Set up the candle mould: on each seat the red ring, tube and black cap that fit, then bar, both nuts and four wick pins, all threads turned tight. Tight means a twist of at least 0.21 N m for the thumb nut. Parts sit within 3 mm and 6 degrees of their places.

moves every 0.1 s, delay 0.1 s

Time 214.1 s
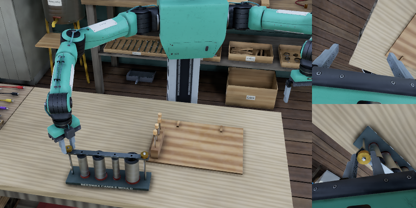C536 R414751518501600500572499569029e411684610 L641722556500600501400500493110e687678636

hold
hold
R501499502500488500500
R501499501500467500500
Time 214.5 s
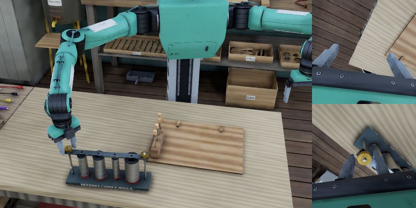C536 R413751518501600500571499570042e411684610 L641722556500600501400500493110e687678636

R500499501500452500500
R500500501500446500500e502500499
R500500501499446500500
R500499501499446500500
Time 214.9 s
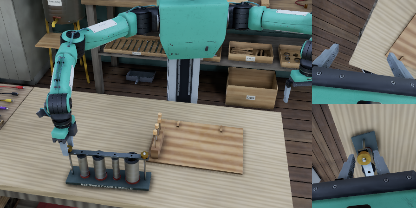C536 R413751518501600501511499599042e411685610 L641723556500600501400500493110e687679636

R500499501500446500500
R500500501500445500500e502500499
R501500501500445500500
R500499501499446500500
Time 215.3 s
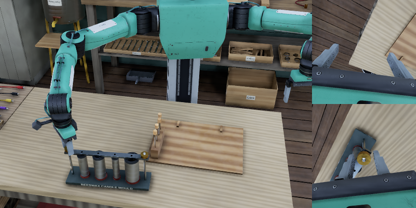C536 R413751518501600501438500578042e411686610 L641722555500600501400500493110e687678636

R500500502499446500500
R500500501500446500500e502500499
R500500501500446500500
R500499501499446500500
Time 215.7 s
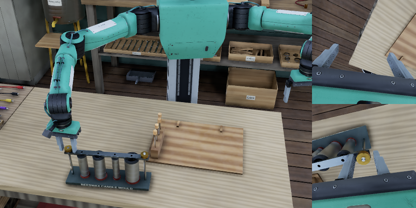C536 R413751518501600501401501511042e411686611 L641722556500600501400500493110e687679636

R500500501499446500500
R500500501499445500500e501500499
R500500501500445500500
R500499501500446500500
